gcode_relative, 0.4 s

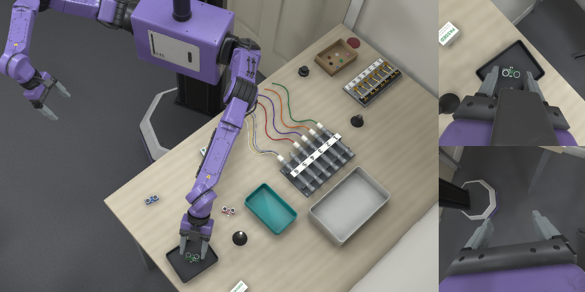R 500 -254 148, -4 45 -89, 100 8 0, 84. L 758 344 46, 55 9 -83, 17 -99 0, 56. Base. Camera 1143 539 1580, -44 -15 -89, -37 93 3

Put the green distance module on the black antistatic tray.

T2 G91 G1 X-23.2 Y-4.1 Z45.6
